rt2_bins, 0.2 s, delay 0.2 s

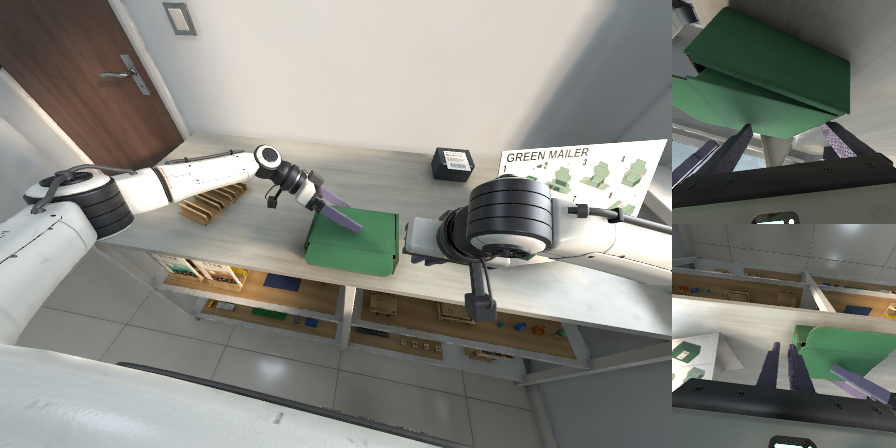R 423 -111 923, 41 2 -91, 2 100 3, 16. L 568 57 860, 6 -79 -61, 87 34 -35, 118. Base. Head 11 49. Camera 146 15 1314, 64 13 -75, 19 -98 0

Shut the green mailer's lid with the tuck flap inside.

0 122 158 123 128 144 130 224 128 128 128 128 128 128 19 128 128 128 128 128
